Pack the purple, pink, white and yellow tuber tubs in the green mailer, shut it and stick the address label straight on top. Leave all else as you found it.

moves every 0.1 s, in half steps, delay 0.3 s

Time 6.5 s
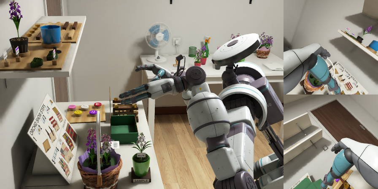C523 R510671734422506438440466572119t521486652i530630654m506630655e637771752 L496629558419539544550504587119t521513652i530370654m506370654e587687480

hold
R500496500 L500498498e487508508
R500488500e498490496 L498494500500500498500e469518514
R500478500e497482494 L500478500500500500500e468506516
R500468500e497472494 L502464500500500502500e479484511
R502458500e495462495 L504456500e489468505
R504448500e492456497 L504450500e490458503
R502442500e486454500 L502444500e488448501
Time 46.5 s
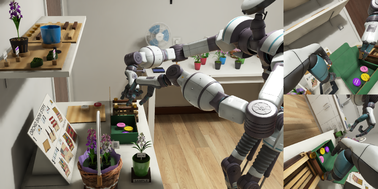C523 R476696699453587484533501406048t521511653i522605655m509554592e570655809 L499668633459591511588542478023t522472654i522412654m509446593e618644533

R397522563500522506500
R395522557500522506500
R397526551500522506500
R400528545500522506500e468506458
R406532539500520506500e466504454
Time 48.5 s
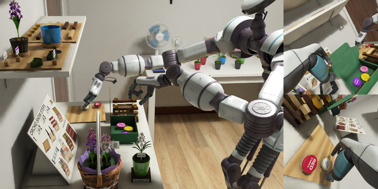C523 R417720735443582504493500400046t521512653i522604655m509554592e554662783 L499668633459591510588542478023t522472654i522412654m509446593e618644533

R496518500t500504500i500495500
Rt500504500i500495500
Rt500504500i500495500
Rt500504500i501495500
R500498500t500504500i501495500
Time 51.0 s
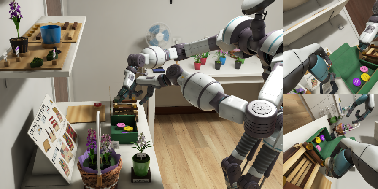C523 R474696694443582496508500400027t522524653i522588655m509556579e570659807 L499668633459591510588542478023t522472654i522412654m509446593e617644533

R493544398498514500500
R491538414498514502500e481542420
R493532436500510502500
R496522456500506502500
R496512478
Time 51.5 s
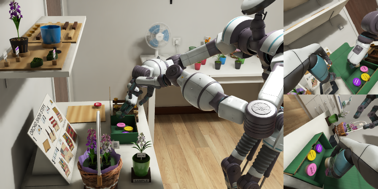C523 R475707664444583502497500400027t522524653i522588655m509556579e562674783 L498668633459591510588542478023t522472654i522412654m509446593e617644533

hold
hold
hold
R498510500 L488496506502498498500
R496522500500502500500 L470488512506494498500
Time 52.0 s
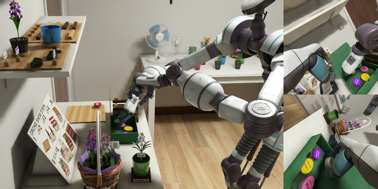C523 R474711656443582504493500400027t522524653i522588655m509556579e561677777 L498668633459591510588542478023t522472654i522412654m509446593e618644533

R492540500 L442478525510488496500
R490552500 L418474537514484494500
R490556500 L400472547518482492500e411496571
R490552500 L396478549518480490500
R492540500 L408490545516480490500
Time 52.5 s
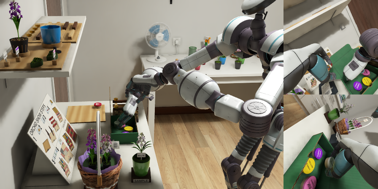C523 R473716656443582505492500400027t522524653i522588655m509556579e562679776 L491665637461591513590541486023t522472654i522412654m509446593e608645541

R496528498 L426502539514484490500
R500518498 L448508529510488494500
R502510498 L466508518506490496500
L484506508504494498500
R500504500
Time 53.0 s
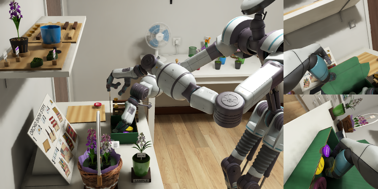C523 R471728656443582505492500400027t522524653i522588655m509556579e564682774 L468663649468592521595532505023t522472654i522412654m509446593e590645558

L500500500
hold
Rt502513498i501489498 L500502500t500497500
Rt502519496i502483496 L498508500t500493500i500503501
R500504502t503520496i503482496 L496516500e502500500
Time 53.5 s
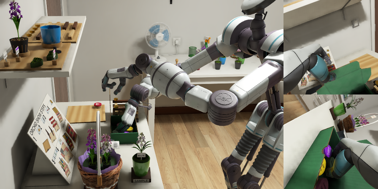C523 R471728656443582505492500400027t521525653i522588655m509556579e564683774 L465664650468592522595531509023t522472654i522412654m509446593e588646561

Ri503481496 L496526500t499494500i500505500
L496530498t500495500i501507500
L496530500t500495500i501507500
L496520500t500495500i501506500
L496510500t500495500i501507500
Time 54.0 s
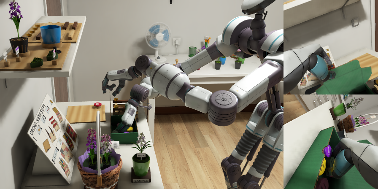C523 R472728656443582505492500400026t522526653i522588654m509556579e564682774 L464669650468592522595531509012t521464654i523417655m509446593e589647561

Lt500495500i501506500
Lt500495500i501506500
L500500500t500495500i501506500
Lt499494500i500506500
Lt499494500i500506500
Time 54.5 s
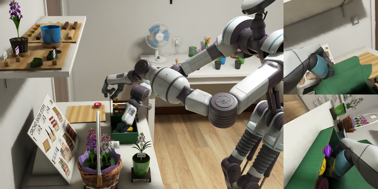C523 R472728656443582505492500400026t521526653i522588654m509556579e564682774 L464671650468592522595531509001t522457654i524427655m509446593e589649562

Lt500497499i500504499
L500502500500500504500t501490496i502511496m500500497
L504504500498500518500t502483493i503517493m500501496
L510506500496500534500t502481492i503518492m500501496
L516510500494500546500m500500496e548570488
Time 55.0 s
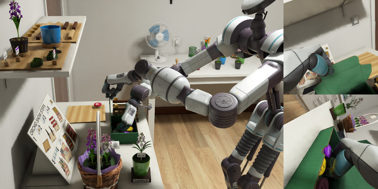C523 R472728656443582504492500400026t521526653i522588655m509556579e564682774 L464671651468592522595531509000t521453654i524432656m509446593e589649562

L518514500495500552500m500500496e556586493
L518518502495500554500t501483494m500500496e562600507
L518524502495500552500m500500496e568612521
L518532500495500550500e570618535
L518540500496500548500m500500496e574620547
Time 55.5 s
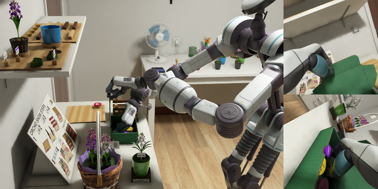C523 R472728656443582505492500400026t521526653i522588655m509556579e564682774 L466672651439577519579561508000t522451652i525432655m509446586e601667560

L514550500496500544500e573616559
L510558500496500538500t501487495i504521492m500499497e571608569
L508564500496500528500e561590567
L504556500498498518500t501486495m500499498e545562554
L504530500e522530526
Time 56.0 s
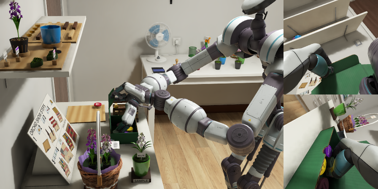C523 R472728656443582505492500400026t521526653i522588655m509556579e564683774 L470677651413546517548588505000t522447652i524430655m509446581e618694571

L508496502500500492500t501483494i502519493m500499499e502494490
L506472500502500478500e478460458
L500460500504500468500
L496468500502500466500
L496474500502502470500
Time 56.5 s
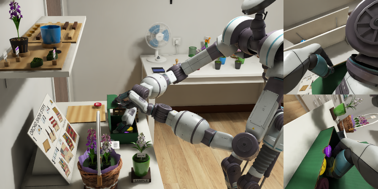C523 R472728656443582505492500400026t522526653i522588655m509556579e564682774 L472681651410540516541591505000t522450653i525432655m509444578e622699574

L496484500500502478500
L498492500
hold
hold
Lt503483493
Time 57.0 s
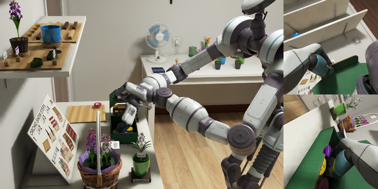C523 R472728656443582505492500400026t522526653i522588655m509556579e564682774 L472676651421559517561579506000t522449653i525432655m509444578e613684564

Rt501511498i501489498 Lt501491497i501510497
R498502500t500501500i500499500 L500498500t500499500i500501500
Rt500499500i500501500 L500496500t500501500i500499500
hold
R500500500t501500500i500501500 Lt500501499i500500499
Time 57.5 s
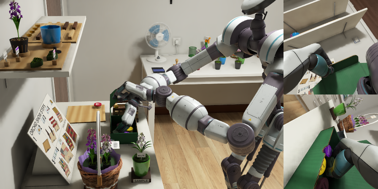C523 R472728656443582505492500400026t522525653i522588655m509556579e564682774 L472675651422560517561579506000t522449652i524431656m509444578e613684564

Rt500499500i500501500 Li500499500
R500494500t500496500i499504500 L506496498t501504500i500496500
R500478500t500494500i500507500m500499506 L518488496t500509501i499492500m500501506
R502462502498500498500t500496500i500505500m500500507 L528480490502500498500t500512501i499490500m500501505
R506456510494500492500t500499500m500500507 L532476480504502492500t499513500i498489499m500501509
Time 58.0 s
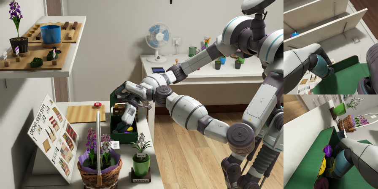C523 R471728656443582505492500400031t522522653i522591655m509556579e564682774 L473675651422560517561579506000t522453652i524429655m509444578e613684564

R514452526490498478500t500501500m500500507 L522478464510504480500t500512500i499490499m500499505e503446444
R524444546482496462500m500499506 L501482442516506466500t500510500i499490500m500498505e491410426
R531434560474500450500m500499505 L485490430522504452500t500507500m500500503e479390428
R535432570471506442500 L471502428523496442500i499497500m500500503e467390450
R537426570473516438500 L463514436521482436500m500502504e450406483
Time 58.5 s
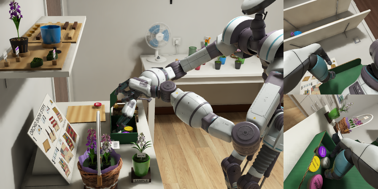C523 R475716660455589497493493400036t522519653i522596655m509555590e562676781 L478670644430568523571570509022t521471653i523413654m509444588e614674552

R535424564481530440500 L459524448517470436500m500500502e434430517
R533430556491542444500 L460538462511458440500m500501502e426458543
R524432548500552452500 L460542474505450450500e421474563
R516438544506558458500 L466538482502452460500
R506442540508562464500 L476530490498464474500
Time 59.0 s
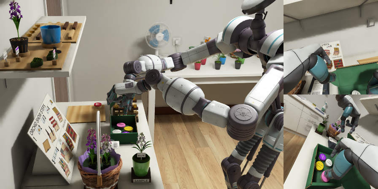C523 R486698676500598482467483407035t522519653i522596655m509554592e565667795 L471675629468590529591522534027t521474653i522410655m509445592e602654550

R496444538508564470500 L486516494496476486500
R486450534508566476500 L494508498
R476456532508568484500
R466464528508570490500
R456474524508570496500e484484490
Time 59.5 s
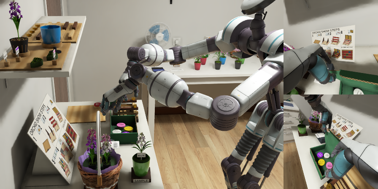C523 R488683687520596481420505440035t522519653i522596655m509554592e565658802 L466682626481596522581503559026t521474653i522410655m509446593e590651561

R446486521506570502500 L500502500
R440498515504570508500
R436512509502566512500
R434518505502562516500
R438520501500554518500
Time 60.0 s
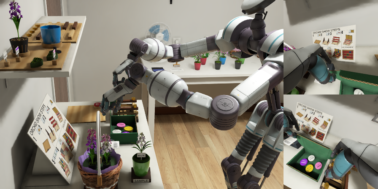C523 R476677693510596475400510499035t522519653i522596655m509554592e561656798 L466682626481596521581503559026t521474653i522410655m509446593e590651561

R450520499500542516500
R464518498502530512500e488514468
R478514498502520508500e490506478
R488508498
hold
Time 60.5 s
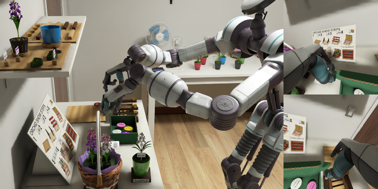C523 R461681694487596475409498541035t522519653i522596655m509554592e557661788 L466682625481596521581503559026t521474653i522410655m509446593e590651561

hold
hold
hold
R502508498498504500500t500501500i500499500 L500508500502496500500t500499500i500501500
R502516496494508500500t500505500i500495500 L502516500506492502500t500496500i500504500
R504528496490514502500 L504528502510486502500t500495500
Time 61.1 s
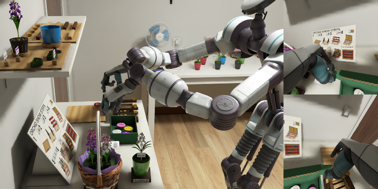C523 R459682694484596476411497545035t522519653i522596655m509554592e556662787 L466682626480596521581503559026t521474653i522410655m509446593e590651561

R504532496488518502500t500505500i500495500 L504532504512482504500i500504500
R506534494486522502500t500504500i501495500 L504534506514480504500t500497500i500504500
R504530494484524502500t500504500i501495500 L502528504514478504500t500497500i500504500
R504518498482528500500t500504500i501495500 L502518500518474504500t500497500i500504500e506522510
R502508502480530500500t500504500i500495500 L502508500520470504500t500497500i501505500e504518510
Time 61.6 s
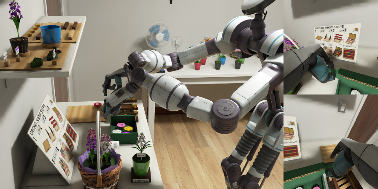C523 R460688693480593470417500556026t522525653i522590655m509554592e559668785 L466689626475593527573499569019t521469653i522415655m509446593e592658563

R502500500482526500500t500504500i500495500 L504502498516474502500t500496500i501505500
R504504500488520500500t499504500i500495500 L504504500512480502500i501505500
R500500500494510500500t500505500i501495500 L500500498506488502500t500496500i500504500
Rt500505500i501495500 L500502500502496500500t500496500i500504500
Rt500505500i501495500 Lt500496500i500504500
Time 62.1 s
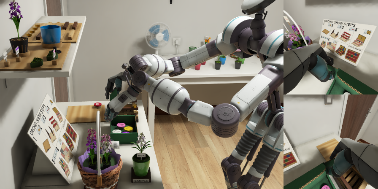C523 R460690692471588462432510573017t522531653i523582655m509554592e561674781 L467691627466588534556490582010t521465653i524422655m509446593e594663566

Rt500505500i500495500 Lt500496500i501505500
Rt500505500i500495500 L500500500t500496500i501505500
Rt499505500i500495500 Lt499496500i500503500
Rt500505500i501495500 Lt500499499i500502499
R500500500500502500500t500505500i500497500 Lt501494498i501507497m500500497
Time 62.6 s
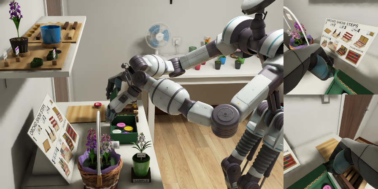C523 R460691692471588461433511574005t522539653i524574655m509554592e561674781 L467691627465587534554489583002t522459653i524428655m509446593e594664566

R502500496498506500500t500503499i500497499 L502500496504494500500t502489497i502512496m500501496
R504500490494510500500t501508497i501493497m500500498e498504490 L504500490506490502500t502487496i502512496m500501496
R508500482490516502500t502512496i502488496m500499496e498512482 L506500482510484504500m500500496
R510500476486522504500t501508497i501492497e500520472 L510500476512478504500m500500496
R512502474484526504500t502503499i501497499m500500496 L512502474514474504500m500500496
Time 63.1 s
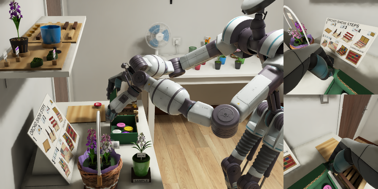C523 R460691691470587461436512576000t521543653i524570655m509554592e561675780 L467691626464586535551487585000t521456652i525433654m509447590e594664566

R512500474482528504500i500498499m500500496 L512502476516472506500t504489497m500500496
R514504478482528508500t503505499i500497499m500500496 L512504480516472508500m500500496
R518506478480530512500t504507498i500495498m500500496 L516504486516472508500
R520504480480530516500t505509498i501494498m500500496 L518502494514474508500t506489497m500500497e512520504
R524502480482526518500t505510498i501493498m500500496 L518502504512476506500
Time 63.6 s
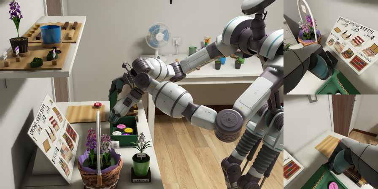C523 R463691685457579457453522586000t519544652i525568654m509553585e562682772 L469691620452580537533478592000t519455652i525433653m509446583e599670565

R524504480486520516500t505510497i501492497m500501497e520528484 L518502512506484502500t507490497m500499498
R524504480490514514500t505509497i501490497m500501498e514520486 L516500522504490500500
R518502482494508508500t505508497i502488496m500502498 L512500522m500498498
R512502484t505507498 L508502520
R506500488 L504502514
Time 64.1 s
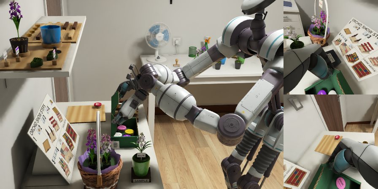C523 R468691680438566458468529591000t520549651i525568654m509554580e568690767 L473691620442574534517471594000t520452651i525433654m509445580e601675567

hold
hold
L500500506
hold
R502500494 L500500508500502498500
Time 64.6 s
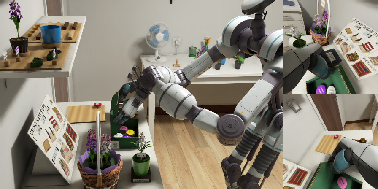C523 R469691678436564458470529591000t521549651i525567654m509556579e568691766 L475691622442574533516471594000t522452651i525434653m509444578e601675568

R502500490500498502500 L502500512
R504500486 L502500518500504496500
R506502484 L502500520498504494500
R508502480 L502500522498504494500
R506502480 L502502524
R504502482 L500502522
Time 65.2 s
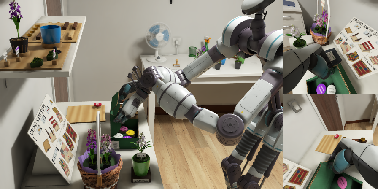C523 R470691677436564458469529591000t521549651i525567654m509556579e568692764 L475691624444576533516471594000t523453652i525433653m509444578e600675569

R502500486i502490497 L500502518t500492497
hold
R500500492500498500500i502489496
hold
hold
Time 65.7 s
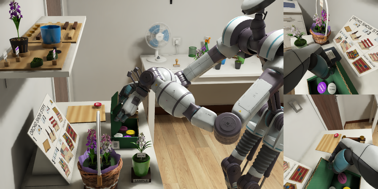C523 R471692674436564458469529591000t523548652i525569654m509556579e568692762 L476691626445577532516471595000t524454652i525432654m509444578e598675571

hold
R506502492500496502500t501506498i501489496 L506506510500504502500t499492498i501509497
R516506492502494506500t501505499i501490497 L514510512498506504500t498493498
R528512494504492510500i501491497e514504526 L526516512494510508500t498494498i501508498
R534518494506490512500t500505499 L532522510492510510500t499494498i501507498
R536522496508488514500i501491497 L536526510492512514500e542518470
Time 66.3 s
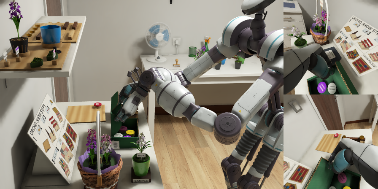C523 R472692674435563458469528591000t523547652i525569654m509556579e569693763 L476691627444577532517472595000t524454652i525432654m509444578e600676570

R536526496510488514500t501505498 L534530510490512518500t499494498e546520468
R534530496512488516500i501492497 L532536508488510526500e554526469
R532532496514486518500 L532540508488510530500
R528536498514488522500 L530542508488510534500
R526538500514490524500t500504499 L526546508486510536500
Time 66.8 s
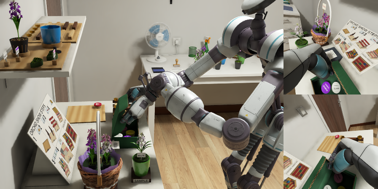C523 R480696674430558458460517590000t523546652i524569654m509556579e575695771 L485696627437571530526483595000t523455652i525432654m509444578e611681562

R524540500516490526500e522502530 L522548506484510536500t499495498i501507498e560530485
R520540498516490526500e518500528 L520546506484510536500e554526487
R516532498514492522500 L516538504488508530500
R512526498510494514500 L512532506492508520500
R506512498504496508500 L504516506494506510500
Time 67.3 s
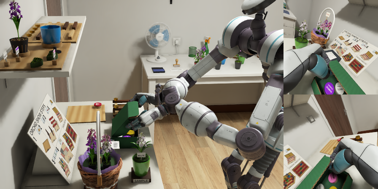C523 R487704675422548460452495587000t523546652i525569654m509556579e581696779 L491704627419552527534505594000t524454652i525431654m509444578e626689558

hold
R500504496
L500506506500502500500
Lt497495499
hold
